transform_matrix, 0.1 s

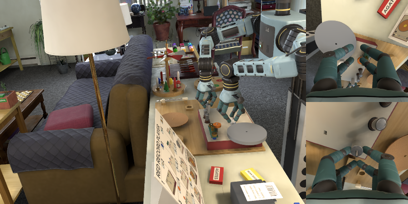R 399 -27 103, 0 0 -100, 93 37 0, 21, tips 18 -19 130, 19 19 130, -19 6 126, -19 -6 126. L 340 276 179, -1 -2 -100, 96 27 -1, 14, tips 18 15 131, 19 -15 131, -19 -15 131, -19 14 131. Base. Camera 589 1355 772, 6 -91 -42, -100 -2 -10
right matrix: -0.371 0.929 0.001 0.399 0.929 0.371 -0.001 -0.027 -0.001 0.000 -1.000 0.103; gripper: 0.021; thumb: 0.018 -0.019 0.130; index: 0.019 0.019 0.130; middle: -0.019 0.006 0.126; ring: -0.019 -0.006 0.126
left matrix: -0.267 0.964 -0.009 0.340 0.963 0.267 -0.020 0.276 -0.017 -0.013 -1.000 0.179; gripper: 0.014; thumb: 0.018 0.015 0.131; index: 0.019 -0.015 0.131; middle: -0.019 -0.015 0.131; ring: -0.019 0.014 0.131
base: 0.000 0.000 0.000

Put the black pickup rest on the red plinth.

right matrix: 0.309 0.951 -0.002 0.387 0.951 -0.309 -0.002 -0.028 -0.002 -0.001 -1.000 0.102; gripper: 0.007; thumb: 0.018 -0.007 0.126; index: 0.019 0.001 0.124; middle: -0.019 0.001 0.124; ring: -0.019 -0.001 0.124
left matrix: -0.267 0.964 -0.008 0.340 0.963 0.267 -0.020 0.276 -0.017 -0.013 -1.000 0.179; index: 0.019 -0.015 0.130; middle: -0.019 -0.014 0.131
